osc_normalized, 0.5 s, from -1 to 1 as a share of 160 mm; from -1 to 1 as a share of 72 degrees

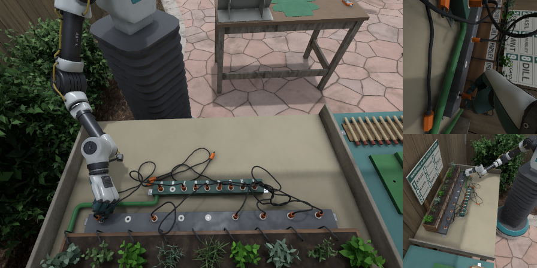R 436 -630 59, 13 -82 -57, 99 12 5, 3, tips 13 34 124, 16 58 126, 7 45 64, -10 42 57, -22 42 52. Base. Camera 818 -522 758, -39 41 -83, 77 64 -4

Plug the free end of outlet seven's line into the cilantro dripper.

[-0.002, 0.005, -0.038, 0.000, 0.000, 0.000, 0.99, 0.004, 0.035, -0.014, 0.007, -0.038, -0.015, 0.000, 0.000, -0.006, 0.000, 0.002, -0.006, -0.003, 0.000, -0.007, 0.000, 0.000, 0.000]
